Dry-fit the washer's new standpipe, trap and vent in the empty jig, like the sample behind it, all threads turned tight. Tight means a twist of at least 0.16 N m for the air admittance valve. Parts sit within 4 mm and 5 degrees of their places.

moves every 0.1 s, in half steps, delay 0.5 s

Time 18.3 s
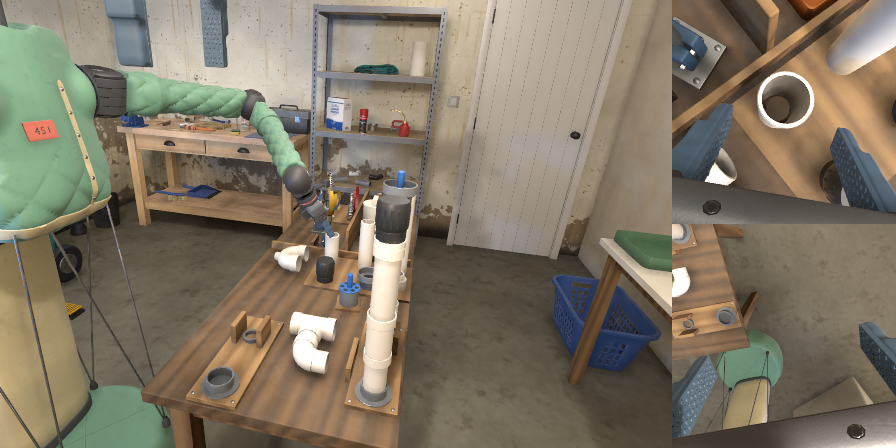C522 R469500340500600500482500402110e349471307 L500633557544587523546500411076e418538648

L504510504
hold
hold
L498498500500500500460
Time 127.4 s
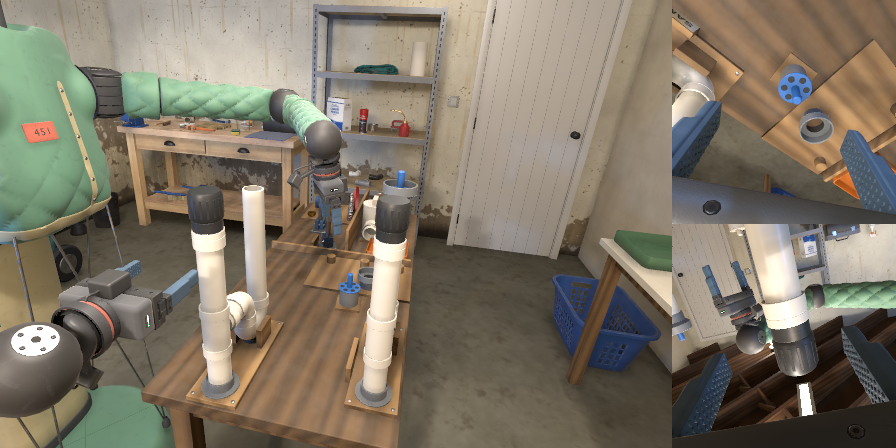C522 R441573382522504598402500522086e317523290 L506596484514598512463494593098e456533597

L551578574501464492500
L551576570499464492500
L546580566499466494500
L542580560501470494500
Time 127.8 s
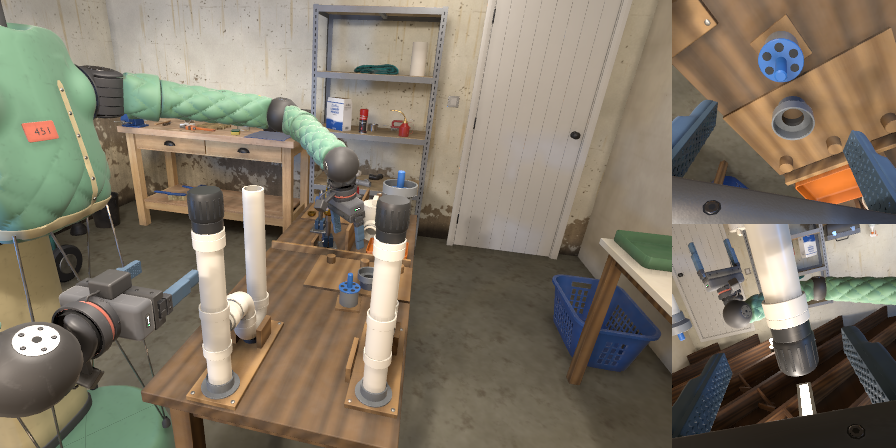C522 R441573382522504598402500522086e318522290 L518612499514598516440496580098e453540602

L530572543502480496500
L517556527e504526480
L507532513500498498500
hold
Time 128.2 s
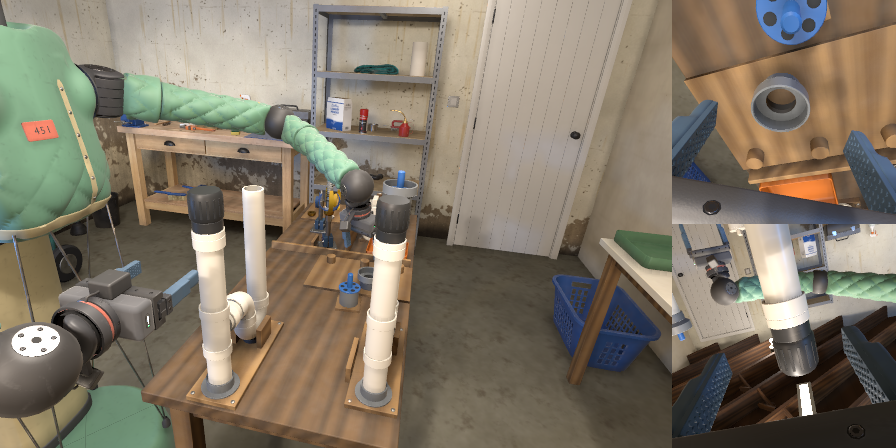C522 R441573382522504598402500522086e317522290 L529629513514597520421498561098e450548605

hold
hold
hold
hold
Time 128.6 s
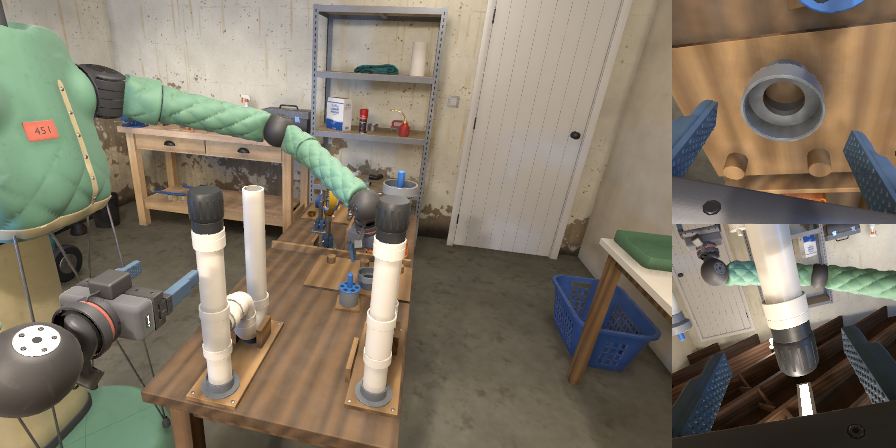C522 R441573382521504598402500522086e317522290 L534641520513597522416499554098e450553604

hold
L498498500
L498498500
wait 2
L501516506
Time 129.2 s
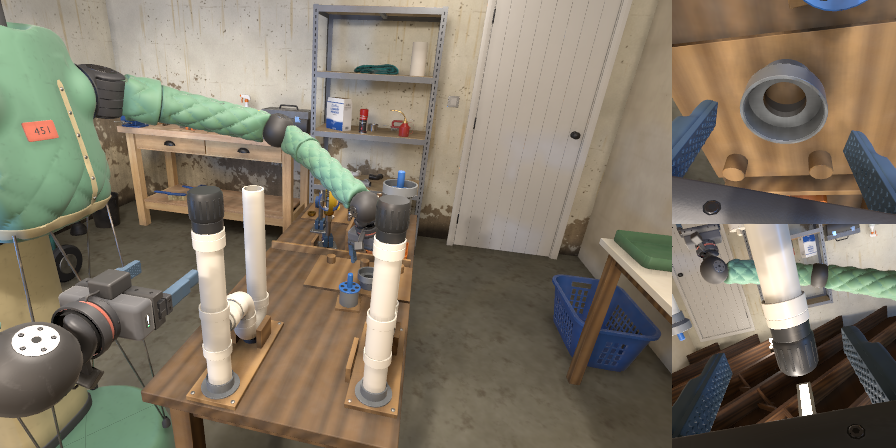C522 R441573382521504598402500521086e317522290 L534641520514597522416500554098e450553604

L501536508
L503552512
L505556514
L507550515
L503542514
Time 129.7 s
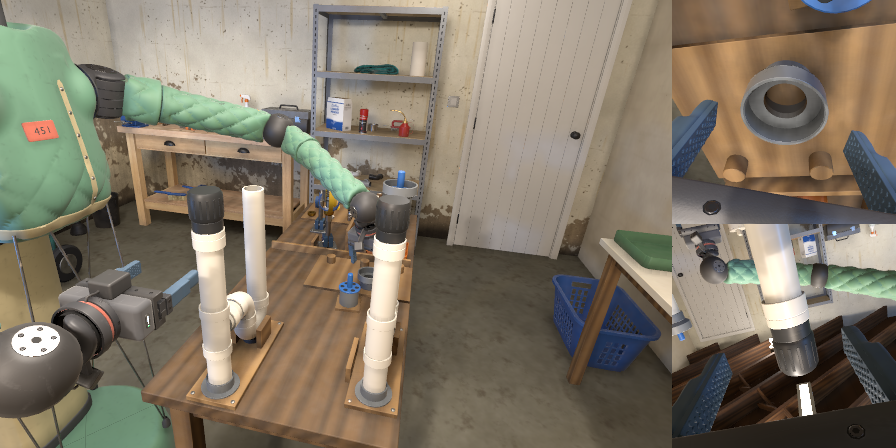C522 R441573382521504598402500521086e317522290 L534643520514597522416500554098e450554603

L503524510
L500512504
hold
hold
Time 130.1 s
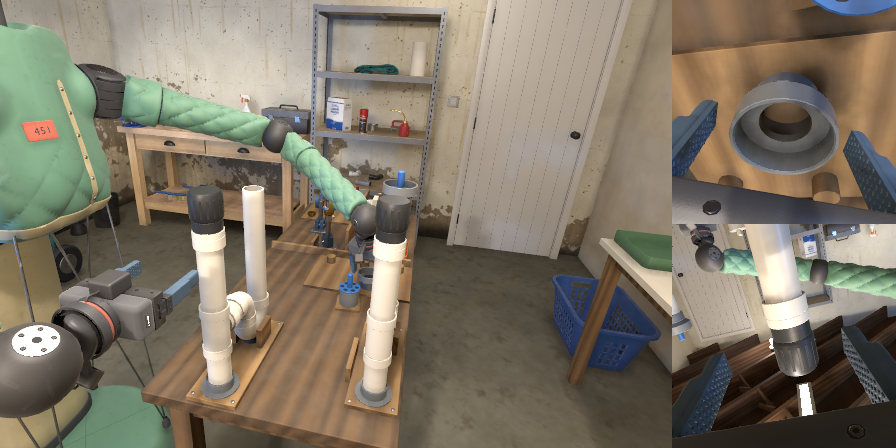C522 R441573382521504598402500522086e317522290 L535654522513597522416499554098e449559601

L498498502498498500460
L498498502498498500460
L498498502500500500460
L498498502500500500460
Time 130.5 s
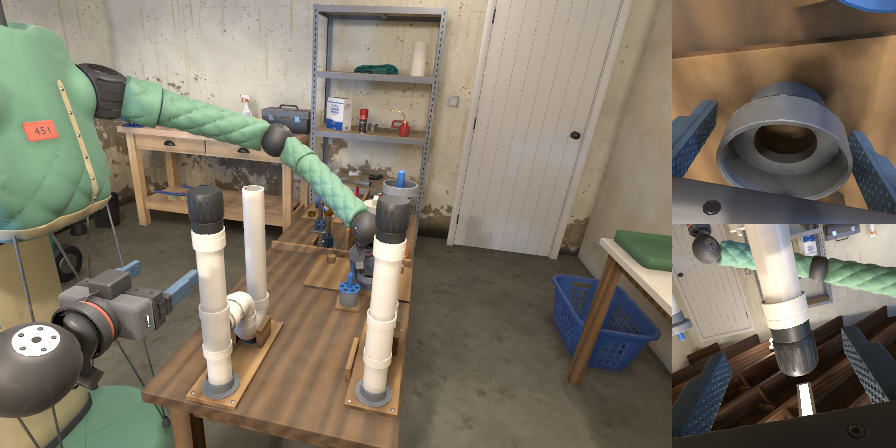C522 R441573382521504598402500522086e317522290 L536658523514597522416500554098e449561601

L498498502500500500490
L498498502500500498490
L498498502500500498490
L498498502500500500500
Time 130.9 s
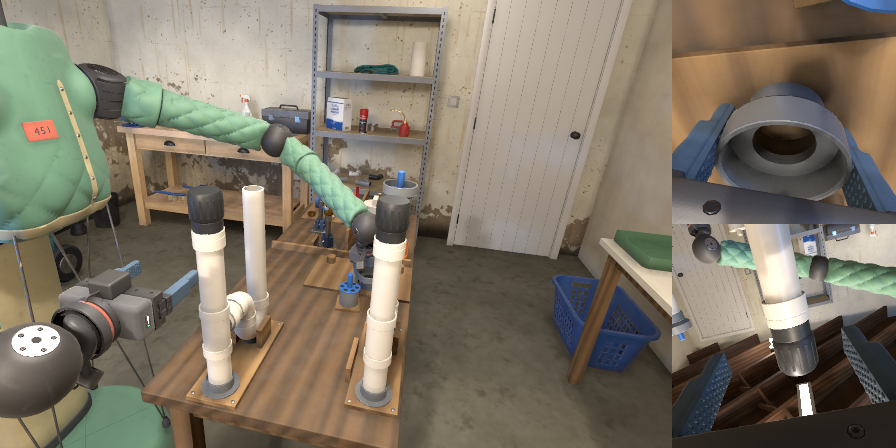C522 R441573382521504598402500522086e317522290 L536658523513597522415500553074e449561601

hold
hold
hold
L498472502e507488491
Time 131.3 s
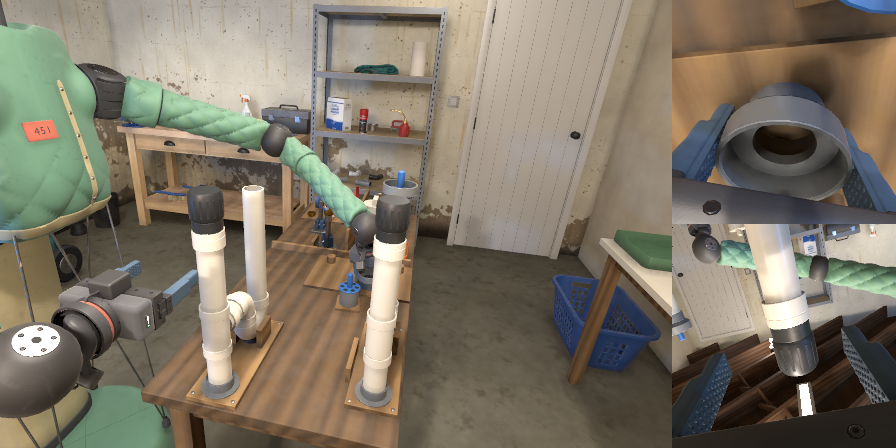C522 R441573382521504598402500521086e317522290 L536658523514597522415500553074e449561601

L496444500e508474499
L492414497e509466505
L481402490e507466507
L466394479500498500500e507460507
L453398468
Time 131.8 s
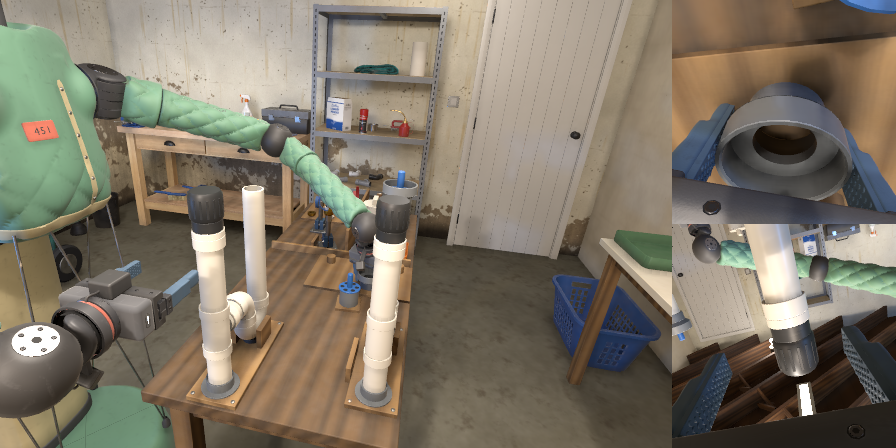C522 R441573382521504598402500521086e317522290 L536657523514597522415500553074e449560601

L446402463
L442404457500498502500
L440406455
L440408455500496502500
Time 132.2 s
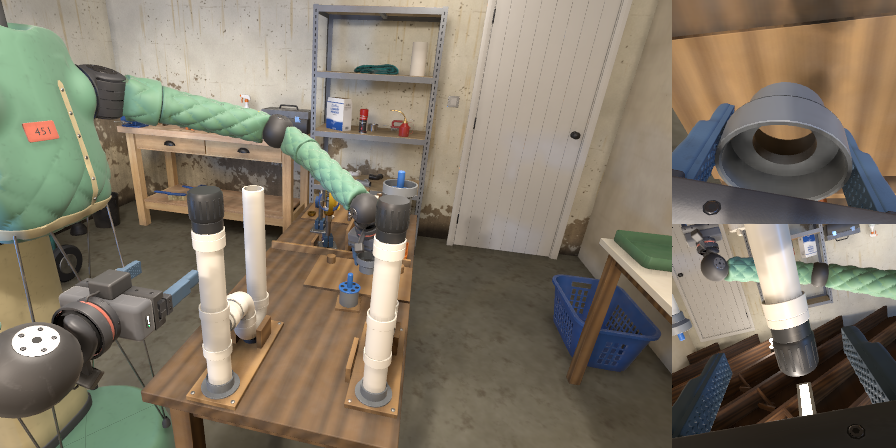C522 R441573382521504598402500521086e317522290 L532638520514597522415501553074e449551606

L440408457e514466483
L437404454500498500500
L438404456500498500500
L440408455
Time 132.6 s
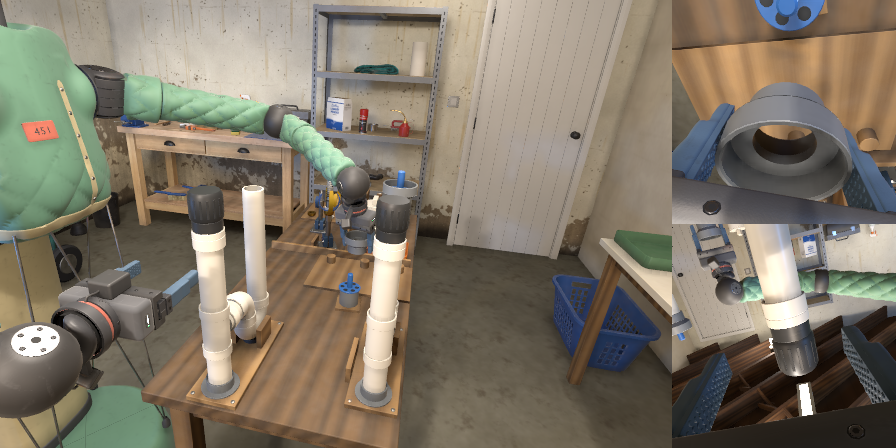C522 R441573381521504598402500521086e317522290 L520618511514597522415500552074e450544608

L439404453500498500500
L439406453500496500500e519466468
L442408455e521442464
Re518498502 L439406453e520418460
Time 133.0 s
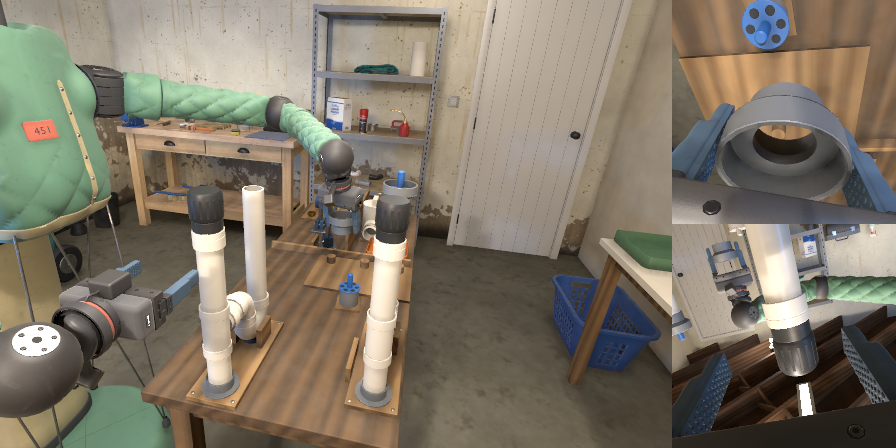C522 R441573382521504598402500521086e317522290 L508600502513597522414500551074e451537607

L437406452500498502500e518400458
L435410452e516404452
L433416448e511402451
L429424446498498500500e511422445
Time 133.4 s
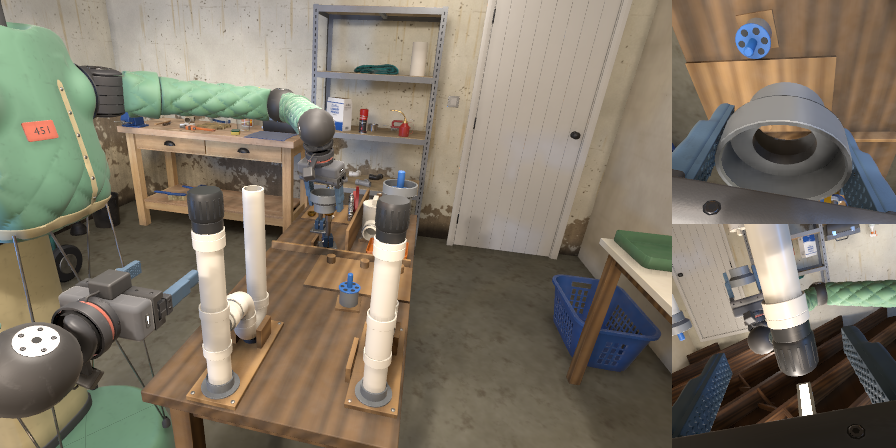C522 R441573382521504598402500521086e318522290 L496581492513597523413501549074e454528602

L422432439498496500500e510424439
L418448437e509426429
L420476439e513454428
L427502445500498500500e518490432
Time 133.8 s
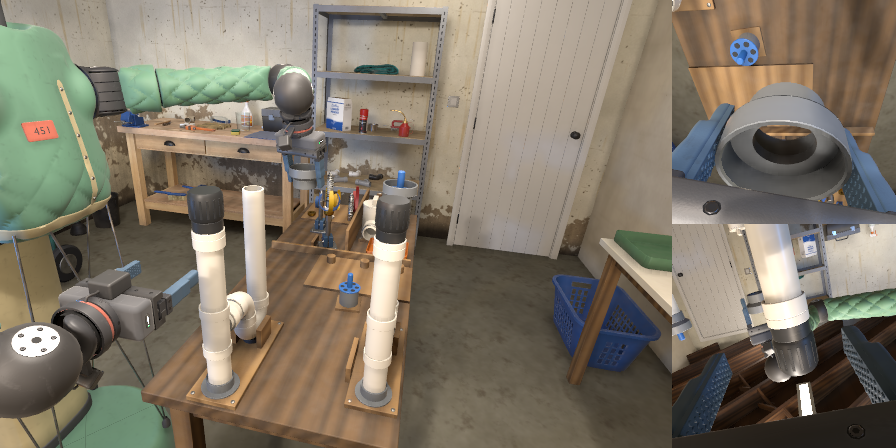C522 R441573381521504598402500521086e318522290 L483563482513597523412500548074e456507595

L448526463e519516446
R498496504 L474536482e515526464
L490526497e509518485
Le505510489
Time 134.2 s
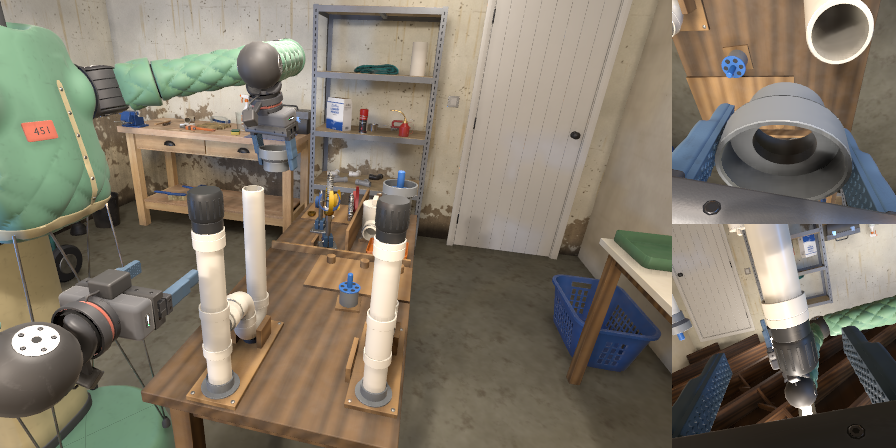C522 R441573381521504598402500521086e318522290 L467552469513597523411501546074e458492583

hold
hold
hold
hold
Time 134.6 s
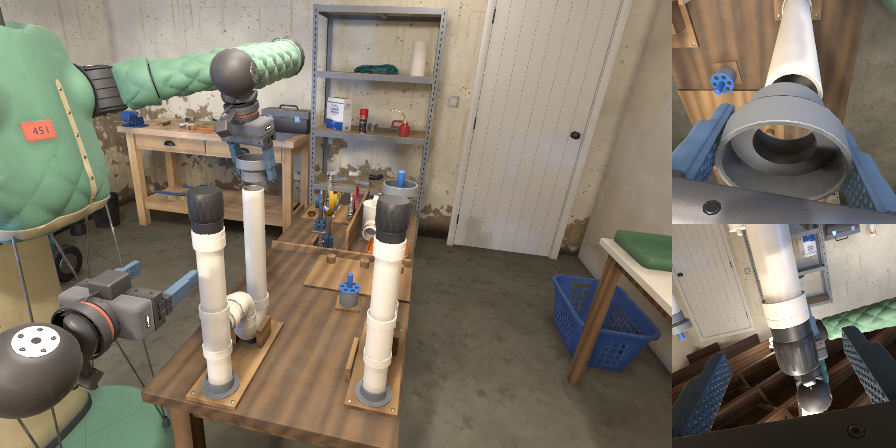C522 R441573382521504598402500521086e318522290 L460559463512597523411500546074e460494576

L496508502
L496520500498500502500
L496524502
L498522504
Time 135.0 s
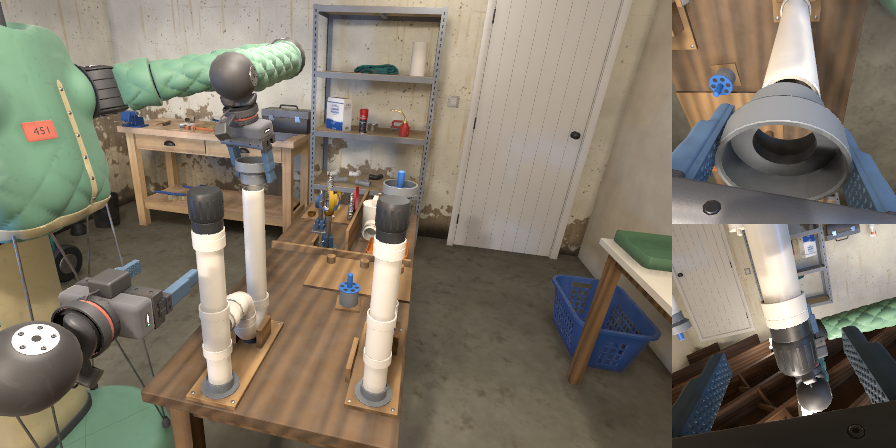C522 R441573382522504598402500522086e318522290 L459558463512597523411500546074e460494576

L498518504
L500518504
L500522504
L500526504
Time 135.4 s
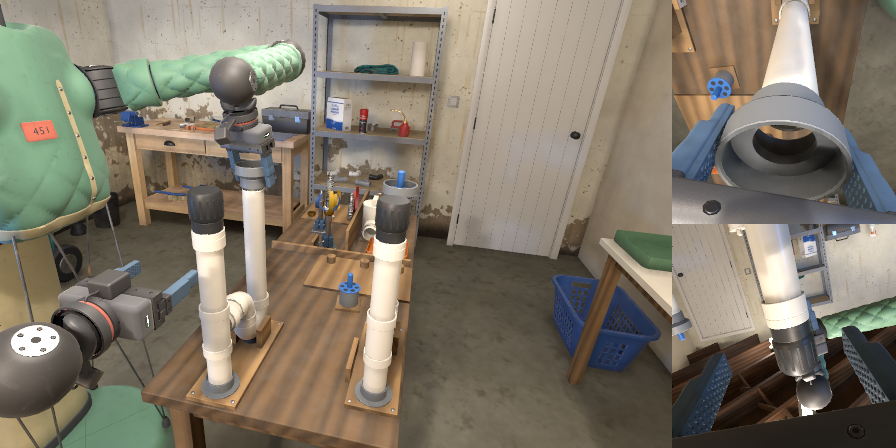C522 R441573382521504598402500522086e318522290 L459562462511597522411500546074e461496576

L500526504
L500524502
L498518502
hold
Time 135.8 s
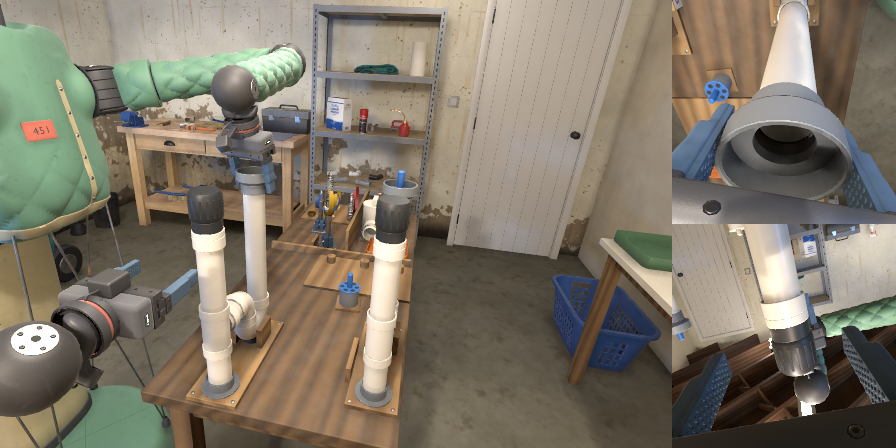C522 R440573382521504598402500522086e318522290 L459565463511597522411500546074e461498576

hold
hold
L500506504
L498500504498500500524
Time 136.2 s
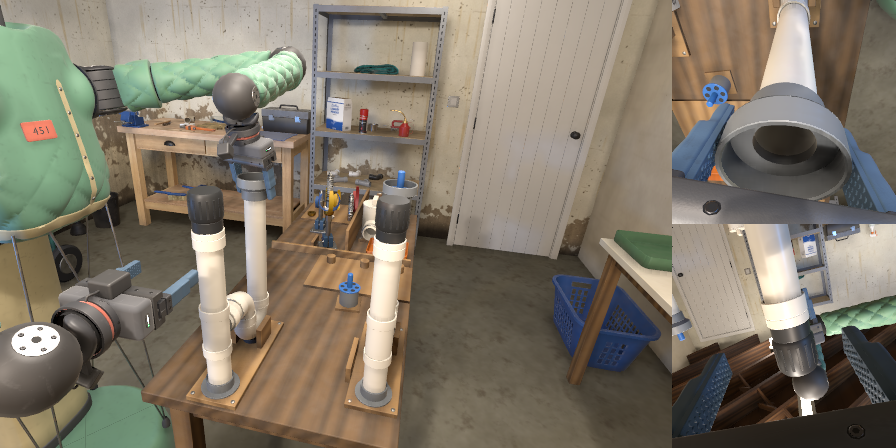C522 R441573382521504598402500521086e318522290 L459568463511597523411499546074e461500576

L498498504
hold
hold
hold
hold
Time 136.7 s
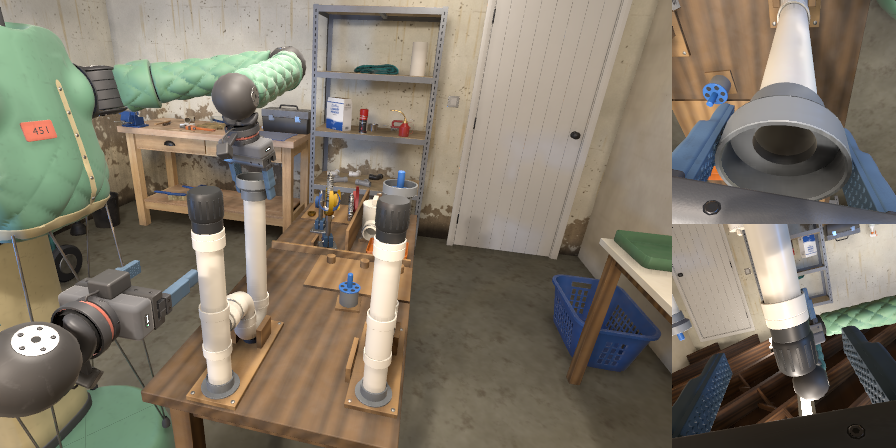C522 R441573382521504598402500522086e318522290 L459568463511597522411499546074e461500576

hold
hold
L496470496
L493442491e500472476
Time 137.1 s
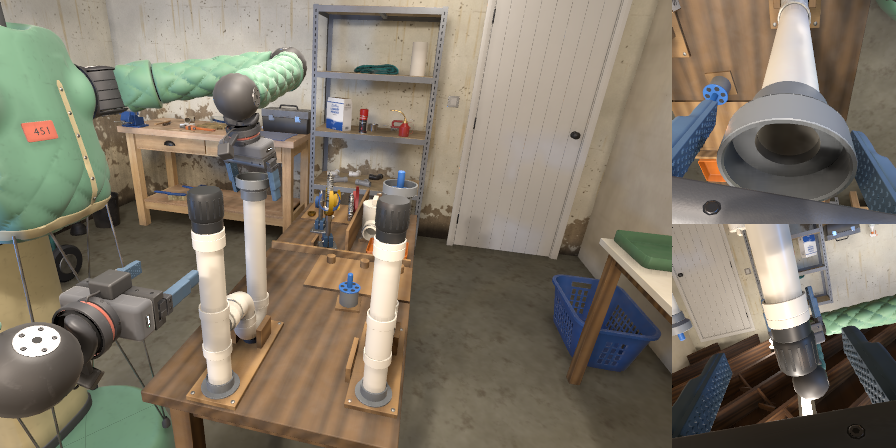C522 R441573382521504598402500521086e318522290 L459568463511597522411500546098e461500577

L491422485e498460474
L495418488500498498500e496460478
L516428501498492500500e494470497
L544440516496486500500e493484511
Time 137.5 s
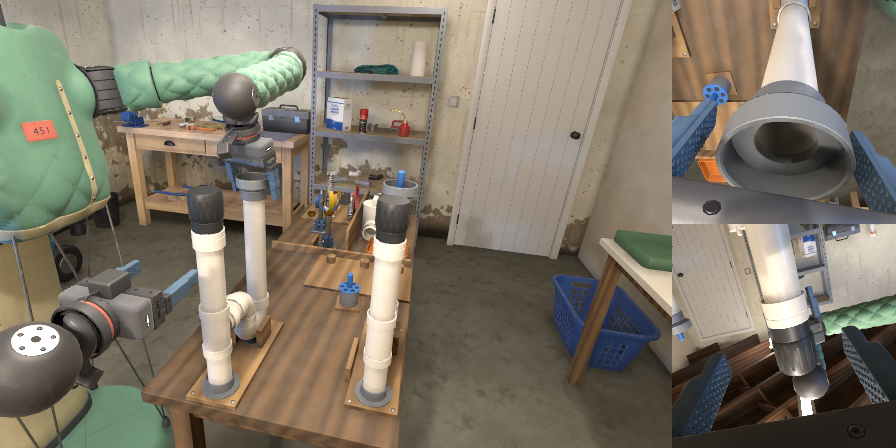C522 R441573382521504598402500522086e318522290 L459566463511597522411500546098e461499576

L571470534494480501500e494506527
L584498544494476499500e497522532
L585530550494474499500e499536534
L579552549492474499460e501546530
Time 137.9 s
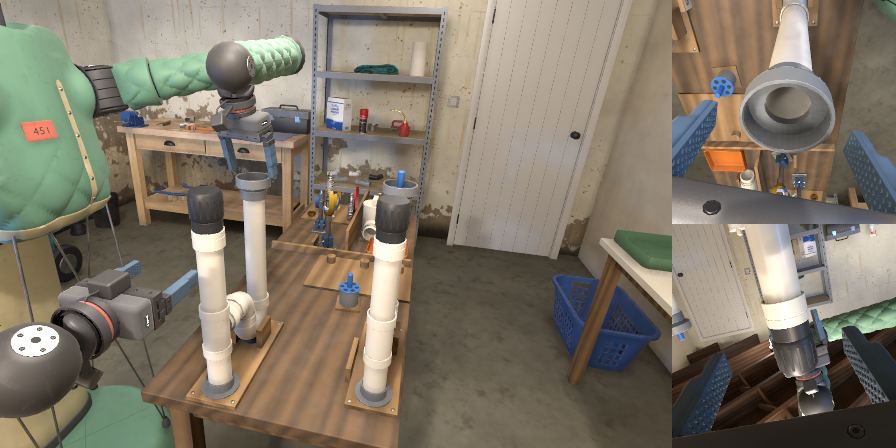C522 R441573381521504598402500521086e318522290 L460551460511597522410500544098e459490575

L569568546492474499460e501550530
L562578544492474499460e502556524
L556584543492474499460e502558522
L554590543492474499478e502560520
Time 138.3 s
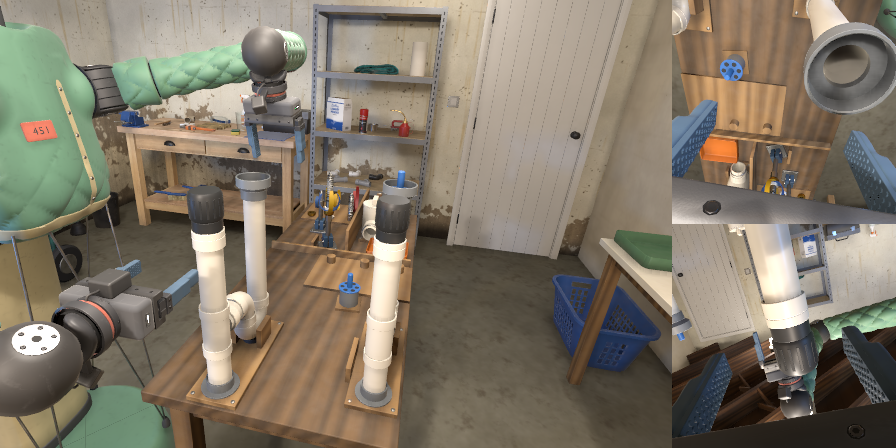C522 R441573382521504598402500521086e318522290 L476550468507598519404502528098e458493584

L552594541492472499500e501558516
L550592540492472499500
L546594540492474501500
L546596538492474501500
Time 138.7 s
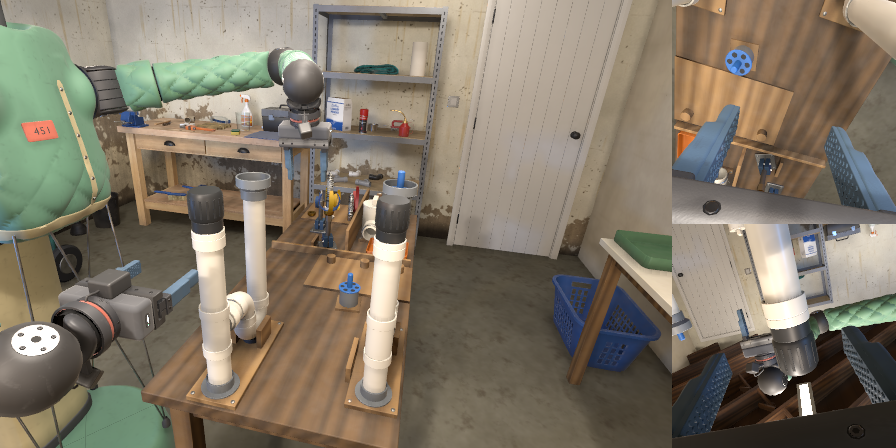C522 R441573382522504598402500522086e317522290 L490566476504599515401503510048e457503592

L546596538492472499500e501560506
L546596536494472499500e500554502
L541594534494474499500e502554496
L541600532492474499500e501562494
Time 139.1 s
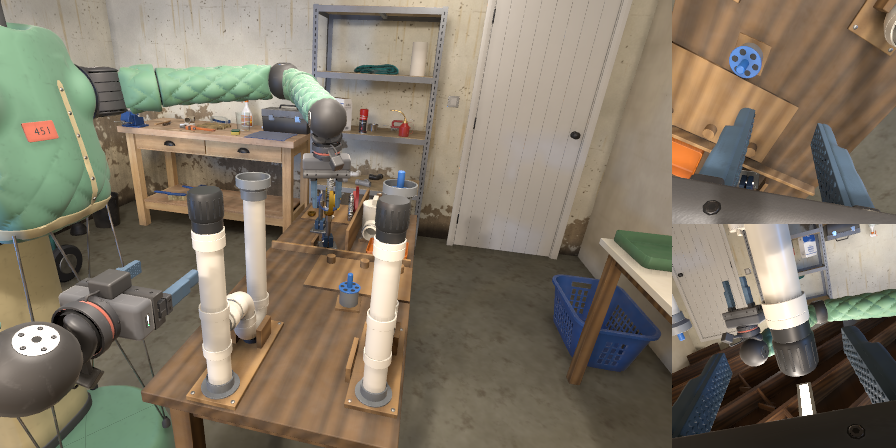C522 R441573382521504598402500522086e317522290 L501586484501599510401502490045e456514597

L537598529492474499500e499560494
L530598525492476499500e499560492
L520586518496484498500e503554484
L511560511498492498500e504540482
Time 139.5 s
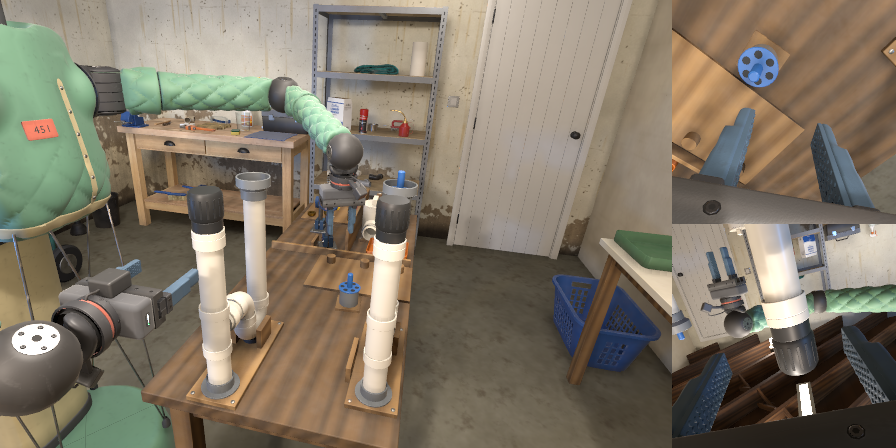C522 R441573382522504598402500522086e317523290 L511607492500600505405501470045e455526600

L502530504
hold
hold
hold
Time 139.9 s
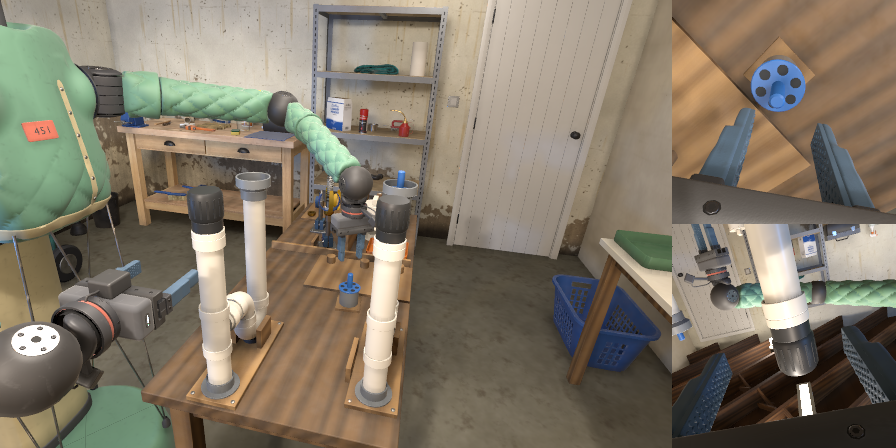C522 R441573382522504598402500522086e317522290 L518627496499600501411500455045e454536601

L498524502
L496548502
L496560502
L498552502e506530475
